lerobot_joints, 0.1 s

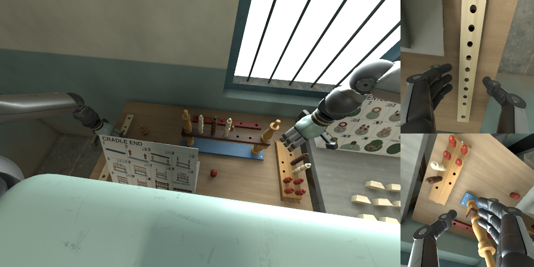R joints 107 61 -122 114 -70 6 18, 446 -322 991, -5 7 -100, -54 84 9, 40, tips 0 -29 145, 23 28 147, 0 28 147, -23 28 146. L joints 77 65 -122 75 -45 7 14, 443 535 787, 0 -4 -100, -1 100 -4, 58, tips 0 39 145, 23 -37 146, 0 -37 147, -23 -36 147. Torso joints 833. Base. Head 8 60. Camera 121 10 1543, 49 7 -87, 14 -99 0
{"right_j1.pos": 107.2, "right_j2.pos": 60.7, "right_j3.pos": -121.6, "right_j4.pos": 113.9, "right_j5.pos": -70.3, "right_j6.pos": 5.8, "right_j7.pos": 18.3, "right_grip.pos": 32, "right_thumb_x.pos": 0.0, "right_thumb_y.pos": -29.4, "right_thumb_z.pos": 144.9, "right_index_x.pos": 23.0, "right_index_y.pos": 27.7, "right_index_z.pos": 146.6, "right_middle_x.pos": 0.0, "right_middle_y.pos": 28.3, "right_middle_z.pos": 146.5, "right_ring_x.pos": -23.0, "right_ring_y.pos": 27.6, "right_ring_z.pos": 146.4, "left_j1.pos": 76.5, "left_j2.pos": 65.2, "left_j3.pos": -122.2, "left_j4.pos": 75.5, "left_j5.pos": -44.6, "left_j6.pos": 6.8, "left_j7.pos": 14.5, "left_grip.pos": 46, "left_thumb_x.pos": 0.0, "left_thumb_y.pos": 39.2, "left_thumb_z.pos": 145.0, "left_index_x.pos": 23.0, "left_index_y.pos": -36.9, "left_index_z.pos": 146.4, "left_middle_x.pos": 0.0, "left_middle_y.pos": -37.0, "left_middle_z.pos": 146.9, "left_ring_x.pos": -23.0, "left_ring_y.pos": -36.4, "left_ring_z.pos": 146.7, "t1.pos": 833.4, "forward.pos": 0.0, "left.pos": 0.0, "turn_left.pos": 0.0, "pan.pos": 7.8, "tilt.pos": 60.1}

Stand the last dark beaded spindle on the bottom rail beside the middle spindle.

{"right_j1.pos": 105.1, "right_j2.pos": 64.8, "right_j3.pos": -122.5, "right_j4.pos": 108.6, "right_j5.pos": -69.1, "right_j6.pos": 4.4, "right_j7.pos": 16.3, "right_grip.pos": 32, "right_thumb_x.pos": 0.0, "right_thumb_y.pos": -29.9, "right_thumb_z.pos": 144.8, "right_index_x.pos": 23.0, "right_index_y.pos": 27.9, "right_index_z.pos": 146.4, "right_middle_x.pos": 0.0, "right_middle_y.pos": 28.2, "right_middle_z.pos": 146.6, "right_ring_x.pos": -23.0, "right_ring_y.pos": 27.5, "right_ring_z.pos": 146.1, "left_j1.pos": 76.5, "left_j2.pos": 65.2, "left_j3.pos": -122.2, "left_j4.pos": 75.4, "left_j5.pos": -44.6, "left_j6.pos": 6.8, "left_j7.pos": 14.5, "left_grip.pos": 46, "left_thumb_x.pos": 0.0, "left_thumb_y.pos": 39.3, "left_thumb_z.pos": 145.0, "left_index_x.pos": 23.0, "left_index_y.pos": -37.0, "left_index_z.pos": 146.4, "left_middle_x.pos": 0.0, "left_middle_y.pos": -37.3, "left_middle_z.pos": 147.0, "left_ring_x.pos": -23.0, "left_ring_y.pos": -37.2, "left_ring_z.pos": 146.4, "t1.pos": 833.4, "forward.pos": 0.1, "left.pos": 0.0, "turn_left.pos": 0.0, "pan.pos": 7.8, "tilt.pos": 60.1}
